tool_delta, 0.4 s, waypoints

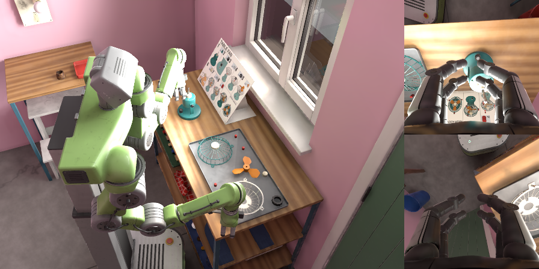R 102 1374 746, -2 100 0, 11 1 99, 21, tips 18 -19 147, 18 19 147, -18 19 147, -18 -19 147. L -124 1322 1491, 0 100 1, -30 -1 95, 17, tips 18 17 146, 18 -16 146, -18 -17 146, -18 17 146. Base. Camera 1486, 0 74 68, 100 0 0

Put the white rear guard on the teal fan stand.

R476612531499498543501t500500500i500500500m500500500r500500500 L412389489501500521505t500502501i500497501m500497501r500503501 B500500500
